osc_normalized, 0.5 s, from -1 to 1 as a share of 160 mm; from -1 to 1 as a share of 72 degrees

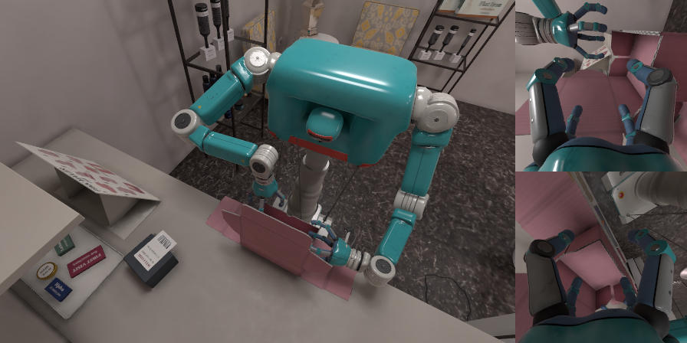R 333 -100 959, 4 8 -100, -22 97 7, 96, tips 0 -54 123, 55 0 123, 0 55 123, -55 0 123. L 402 84 972, -4 -100 -6, -71 8 -70, 94, tips 0 53 123, 54 0 123, 0 -54 123, -52 0 124. Base. Camera 745 63 1696, -56 -27 -79, -44 90 1

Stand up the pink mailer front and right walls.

[-0.097, -0.423, -0.039, 0.100, -0.006, -0.646, -0.53, 0.000, 0.000, 0.000, 0.000, 0.000, 0.000, 0.000, 0.000, 0.000, 0.000, 0.000, 0.000, 0.000, 0.000, 0.000, 0.000, 0.000, 0.000, -0.67, 0.000, 0.006, -0.001, 0.000, 0.000, 0.000, 0.000, 0.000, 0.000, -0.015, 0.000, -0.007, 0.000, 0.000, 0.000]
